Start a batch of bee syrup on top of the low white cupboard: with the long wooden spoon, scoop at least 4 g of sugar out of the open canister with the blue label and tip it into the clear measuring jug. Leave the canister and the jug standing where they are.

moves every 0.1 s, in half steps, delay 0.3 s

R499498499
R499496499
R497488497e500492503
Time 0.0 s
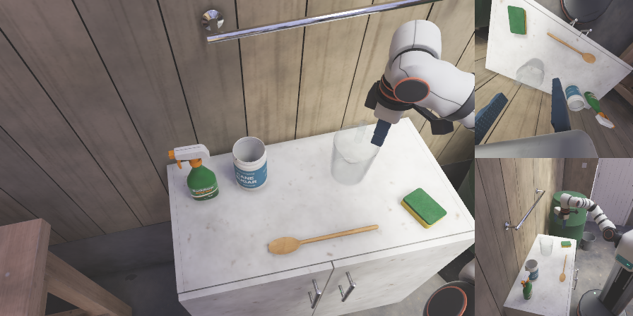C555 R561643356500600500444500417096e611613317

R497476497e500482503
R499464499e500468503
R499456499e497452497
R496450498e496440490
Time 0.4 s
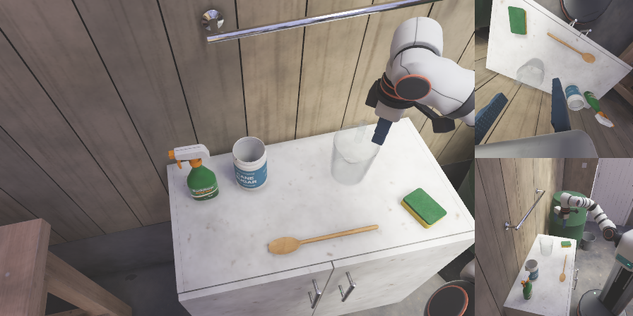C555 R561642356500600500444500417096e611612317

R496450498e496444493
R499456499e499460501
R499460499e501466504
R499460499e500462503
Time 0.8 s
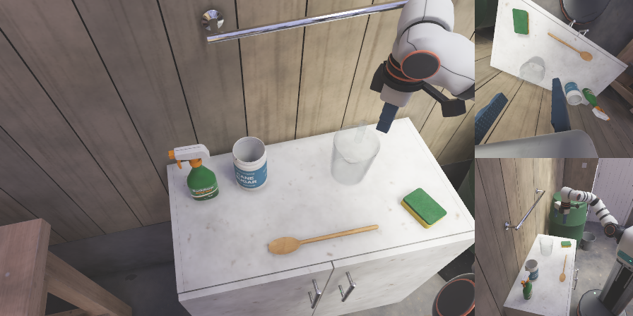C555 R561632356500600500444500417096e611601315

R499460499e500464503
R497460497e500464503
R496462498e501466504
R497460500e501466504
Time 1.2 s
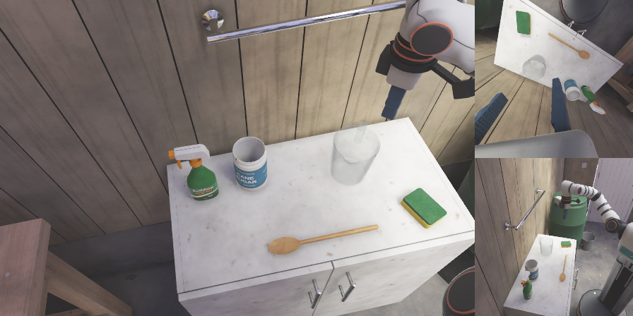C555 R561623356500600500444500417096e610591315

R499456499e499460501
R499456499e500460500
R497460497e501466504
R497460497e500464503
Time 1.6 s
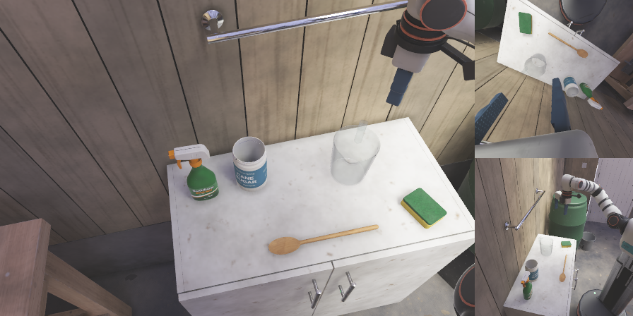C555 R561614356500600500444500417096e610582315

R499460499e500464503
R499460499e500466503
R497464497e501470507
R497470497e502486514
